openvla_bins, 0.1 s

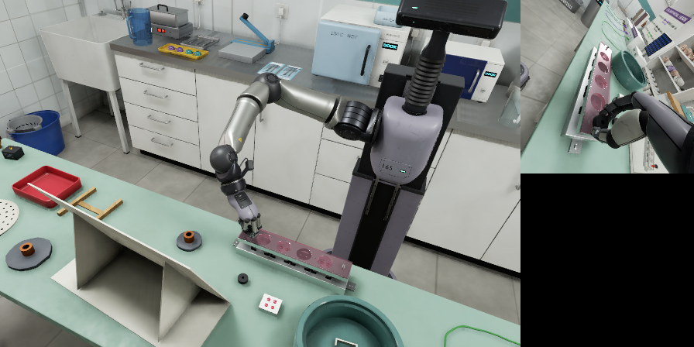R -32 147 940, -7 78 62, 63 52 -58, 19, tips 15 23 104, 19 55 105, 5 54 104, -8 34 50. Base. Camera 765, 5 -79 -61

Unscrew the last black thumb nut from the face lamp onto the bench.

128 128 128 130 94 103 13 128 128 128 128 128 128 128 128 128 128 128 128 128 128 128
